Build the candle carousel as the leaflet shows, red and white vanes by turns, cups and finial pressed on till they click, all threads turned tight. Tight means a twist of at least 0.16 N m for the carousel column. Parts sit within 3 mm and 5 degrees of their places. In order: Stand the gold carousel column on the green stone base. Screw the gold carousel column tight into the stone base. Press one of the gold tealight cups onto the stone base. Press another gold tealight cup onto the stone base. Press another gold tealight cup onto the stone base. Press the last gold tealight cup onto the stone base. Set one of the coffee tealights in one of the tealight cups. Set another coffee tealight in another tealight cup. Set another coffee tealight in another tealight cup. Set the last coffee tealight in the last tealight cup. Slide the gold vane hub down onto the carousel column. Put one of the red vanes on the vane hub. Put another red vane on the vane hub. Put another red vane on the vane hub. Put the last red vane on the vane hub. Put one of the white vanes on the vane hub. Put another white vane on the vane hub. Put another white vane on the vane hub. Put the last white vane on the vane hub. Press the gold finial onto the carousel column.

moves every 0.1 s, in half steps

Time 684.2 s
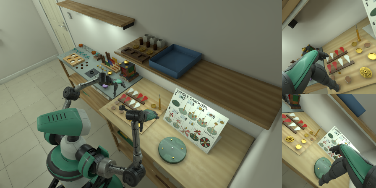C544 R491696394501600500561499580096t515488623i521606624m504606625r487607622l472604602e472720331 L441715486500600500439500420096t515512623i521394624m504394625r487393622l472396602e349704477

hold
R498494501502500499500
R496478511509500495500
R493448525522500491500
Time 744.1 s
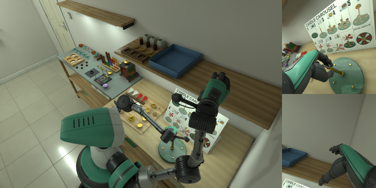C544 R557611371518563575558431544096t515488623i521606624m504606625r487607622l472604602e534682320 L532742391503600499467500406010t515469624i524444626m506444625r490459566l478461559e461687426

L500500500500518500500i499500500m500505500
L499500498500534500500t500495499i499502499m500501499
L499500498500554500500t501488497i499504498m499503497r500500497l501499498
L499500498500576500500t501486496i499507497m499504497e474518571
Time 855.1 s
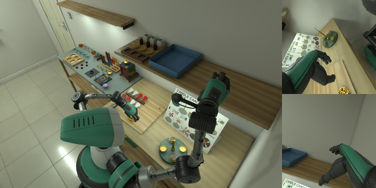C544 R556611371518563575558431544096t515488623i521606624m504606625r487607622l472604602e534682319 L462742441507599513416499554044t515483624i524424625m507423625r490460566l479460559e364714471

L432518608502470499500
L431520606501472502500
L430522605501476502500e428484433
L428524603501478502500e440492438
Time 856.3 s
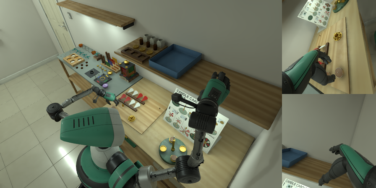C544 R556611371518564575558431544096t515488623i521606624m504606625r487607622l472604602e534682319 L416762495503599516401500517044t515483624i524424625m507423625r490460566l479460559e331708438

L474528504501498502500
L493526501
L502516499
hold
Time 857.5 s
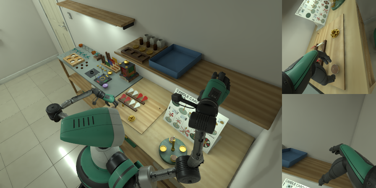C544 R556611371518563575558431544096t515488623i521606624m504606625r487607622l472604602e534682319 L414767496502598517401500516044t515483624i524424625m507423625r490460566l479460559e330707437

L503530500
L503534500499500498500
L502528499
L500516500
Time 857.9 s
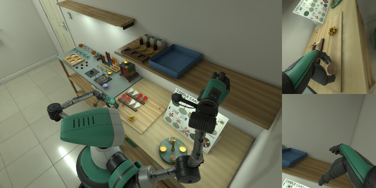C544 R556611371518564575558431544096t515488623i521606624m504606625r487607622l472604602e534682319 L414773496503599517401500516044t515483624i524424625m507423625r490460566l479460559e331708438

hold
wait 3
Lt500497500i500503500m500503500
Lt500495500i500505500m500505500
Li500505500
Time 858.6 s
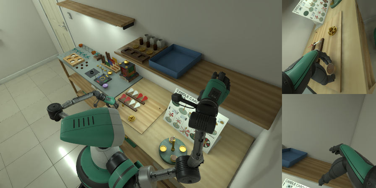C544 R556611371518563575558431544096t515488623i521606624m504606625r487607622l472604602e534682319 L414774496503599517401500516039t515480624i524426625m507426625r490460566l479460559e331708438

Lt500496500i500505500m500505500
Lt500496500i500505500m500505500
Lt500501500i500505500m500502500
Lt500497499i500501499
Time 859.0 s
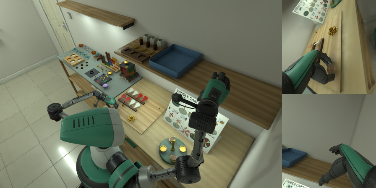C544 R556611371518563575558431544096t515488623i521606624m504606625r487607622l472604602e534682319 L414774496503599517401500516034t515480625i524431626m507430625r490460566l479460559e331708438

Lt501492498i500502499m500502499r500499498l500500498
Lt501488498i499502499m500503499r500500497
Li499504499l501500497
Li499505499m499505498r500500497
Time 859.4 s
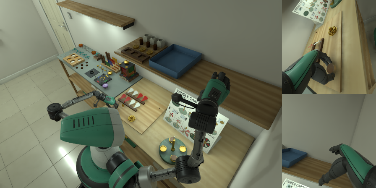C544 R556611371518563575558431544096t515488623i521606624m504606625r487607622l472604602e534682319 L414774496503599517401500516032t515477624i523430625m507429625r490460563l479460557e331708438

Lr500500497l501499498
Lr500500497l500500498
L500496500r500500497l500500498
L500482500
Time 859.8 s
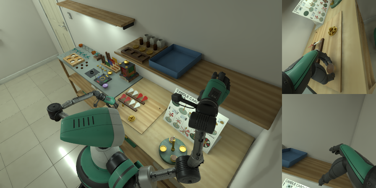C544 R556611371518563575558431544096t515488623i521606624m504606625r487607622l472604602e534682319 L414773496503599517401500516032t515477624i523431625m506430625r490460560l479460554e331708438

L502468496r500499497l500499498
L514470485500506500500
L524480476500510500500
L518490481500508500500t500491498r499499499l500499498
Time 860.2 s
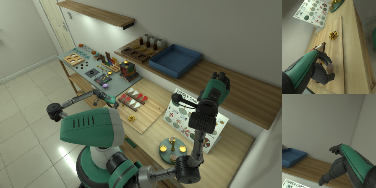C544 R556611371518563575558431544096t515488623i521606624m504606625r487607622l472604602e534682319 L418768492504599517402500521032t515477624i523431625m506430625r491459557l479459552e331707438

hold
hold
L500500500r500499499
L506498492500502500500
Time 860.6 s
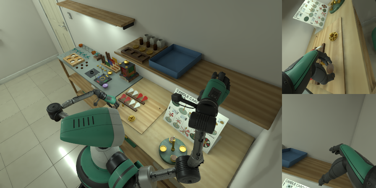C544 R556611371518563575558431544096t515488623i521606624m504606625r487607622l472604602e534682319 L418767492504599517402500521032t515477624i523431625m506430625r490458556l478458551e331707438

L535494464500512500500
L567488431499522498500
L584486410499530498500e519510534
L581486410500530500500e520514538
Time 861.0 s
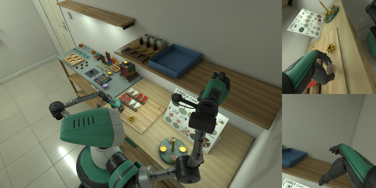C544 R556611371518563575558431544096t515488623i521606624m504606625r487607622l472604602e534682319 L432765477507599515407501538032t515477624i523431625m506430625r490458556l478458551e333708442

L549490444500518500500
L517496480
L500500497499502498500
hold
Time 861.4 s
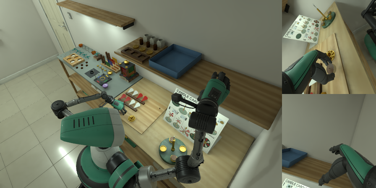C544 R556611371518563575558431544096t515488623i521606624m504606625r487607622l472604602e534682320 L436764472508599515410501543032t515477624i523431625m506430625r490458556l478458551e335709446

hold
L535494461500514500500
L572488421499530498500
L587488402499536498500
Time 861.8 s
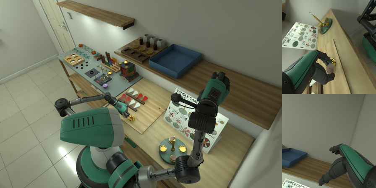C544 R556611371518563575558431544096t515488623i521606624m504606625r487607622l472604602e534682319 L446763461510599513417502555032t515477624i523431625m506430625r490458556l478458551e339710451

L579490409500534500500
L549492444500522500500
L517496480
L500498497499502498500
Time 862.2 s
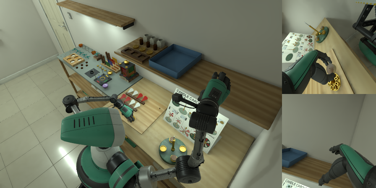C544 R557611371518564575558431544096t515488623i521606624m504606625r487607622l472604602e534682320 L454762451512599512425501566032t515477624i523431625m506430625r490458556l478458551e349713461

hold
L498500501
L506500495500502500500
L535496461500516500500t499491498m501504499r500499500
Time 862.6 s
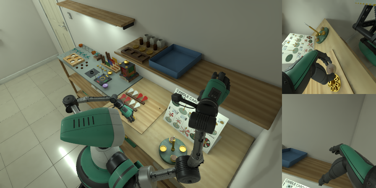C544 R556611371518563575558431544096t515488623i521606624m504606625r487607622l472604602e534682319 L455762450512599511426502567032t515477624i523431625m506430625r490458556l478458551e349713462

L569492424500530500500
L585492406497536500500
L582494409497534500500e627520556
L550496442500522500500
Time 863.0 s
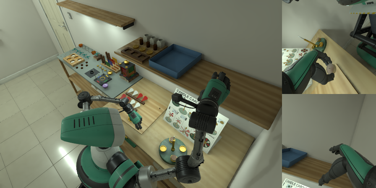C544 R557611371518564575558431544096t515488623i521606624m504606625r487607622l472604602e534682320 L472761431514599507445502584032t514477624i523431625m507430625r490457556l478458551e372718475

L517496480
hold
Lt501491499
L499500498499500498500
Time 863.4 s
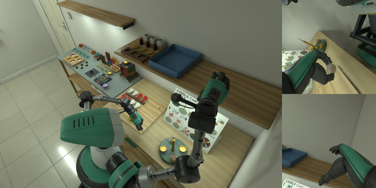C544 R556611371518563575558431544096t515488623i521606624m504606625r487607622l472604602e534682320 L473760430514599507446502584032t514477624i523431625m507430625r490457556l478458551e376718476

hold
L511500491500502500500
L526500475500506500500t502490498
L547500453500510500500
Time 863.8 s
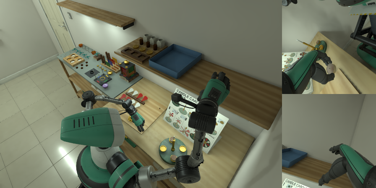C544 R556611371518563575558431544096t515488623i521606624m504606625r487607622l472604602e534682320 L476761426515599506449502586032t514477624i523431625m507430625r490457556l478458551e380719477

L568502435500516500500
L580504421497524500500
L585502415497528500500e635510490
L585500415499532498500e640506475
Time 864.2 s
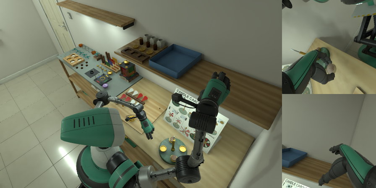C544 R557611371518564575558431544096t515488623i521606624m504606625r487607622l472604602e534682320 L493761410514599502465503594032t515477624i523431625m507430625r490457556l478458551e407722477

L586496416499538498500e637506462
L583498422497540500500e625510451
L577494430499536498500e610504443
L562498443499528498500e585504449
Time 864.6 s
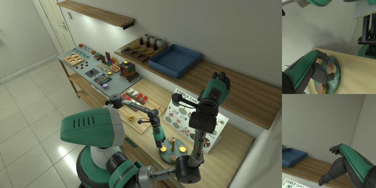C544 R557611371518564575558431544096t515488623i521606624m504606625r487607622l472604602e534682319 L510761393514599497491504600032t515477624i523431625m507430625r490457556l478458551e434723467

L544500459499520498500
L526506478499512498500
L509512492
L500516500
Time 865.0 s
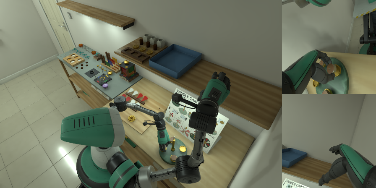C544 R556611371518564575558431544096t515488623i521606624m504606625r487607622l472604602e534682320 L515763389514599495499505600032t515477624i523431625m507430625r490457556l478458551e442724461

L498510501
hold
hold
hold
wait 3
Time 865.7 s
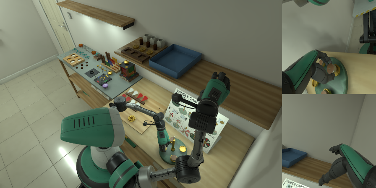C544 R556611371518563575558431544096t515488623i521606624m504606625r487607622l472604602e534682320 L515763389514599495499505600032t515477624i523431625m507430625r490457556l478458551e442725461

L499504498505500496500
L497510500508500493500
L497512500
L500510500502500499500
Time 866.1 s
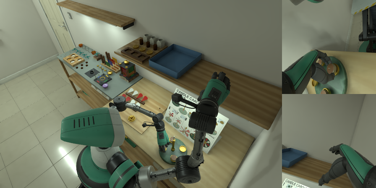C544 R556611371518563575558431544096t515488623i521606624m504606625r487607622l472604602e534682320 L515765389517598499499501600032t515477624i523431625m507430625r490457556l478458551e442725462

L500508500
L500506500
hold
L499500498
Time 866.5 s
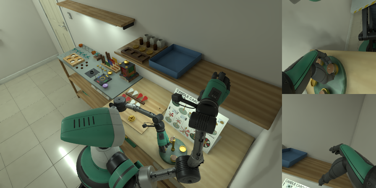C544 R557611371518563575558431544096t515488623i521606624m504606625r487607622l472604602e534682320 L515767389517598499499501600032t515477624i523431625m507430625r490457556l478458551e441726461

hold
hold
L500500500t501493499i500503500m499503499
L500502500t500498500i500501500m500501500
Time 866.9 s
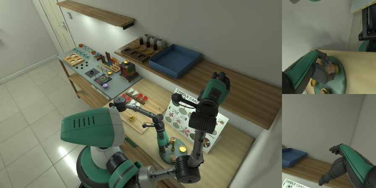C544 R556611371518563575558431544096t515488623i521606624m504606625r487607622l472604602e534682320 L515767389517598499499501600032t515477624i524431625m507430625r490457556l478458551e441726461

Lt500501500i500499500m500499500
Lt500501500
L500498500t500502500i500498500m500498500
L500492500t500502500i500497500m500497500
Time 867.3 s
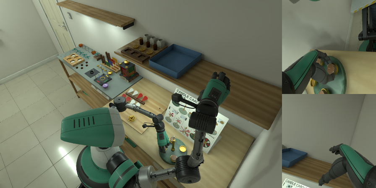C544 R556611371518563575558431544096t515488623i521606624m504606625r487607622l472604602e534682320 L515767389517598499499501600036t515479625i524429625m507428625r490457556l478458551e442726461

L500476500t500502500
L499466498r500502503l500501503
L499474498i500499500r500503504
Lr500502506l501502506
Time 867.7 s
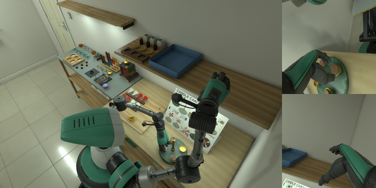C544 R556611371518563575558431544096t515488623i521606624m504606625r487607622l472604602e534682320 L515762389517598499499501600040t515481625i524426625m507426625r490459559l478459553e442724461

hold
Ll500500503
L495500504t500502500i500498500m500498500r500500502l500500502
L482500522r500500502l500500502e478494517
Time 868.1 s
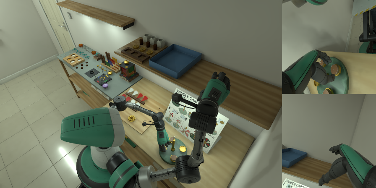C544 R557611371518564575558431544096t515488623i521606624m504606625r487607622l472604602e534682320 L515762389517598499499501600041t515481625i524426625m507425625r490460563l478460557e442724462

L464498547500498500500i500498500r500500502
L444498573500494500500r500500502
L429498589500492500500l500501501
L424496596500490500500e393498548
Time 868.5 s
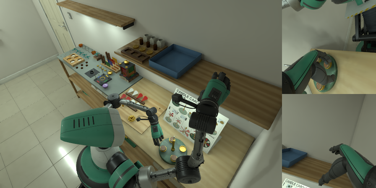C544 R557611371518563575558431544096t515488623i521606624m504606625r487607622l472604602e534682319 L504762403518598500495501600044t514483625i524424625m507424625r490460566l479461559e427724471

L423496597501490502500e387494541
L423496597501486502500e385494530
L423498597501484502500e380492521
L423498597501480502500e380490509
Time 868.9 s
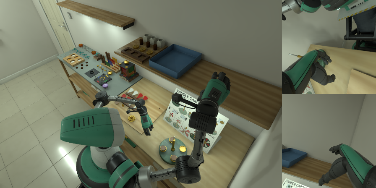C544 R556611371518563575558431544096t515488623i521606624m504606625r487607622l472604602e534682319 L488761424518598502485501599044t514483625i524424625m507424625r490460566l478461560e402723478

L424496599500478503500e382488500
L424498599500476503500e384484490
L424500599501474502500
L424500599501474502500
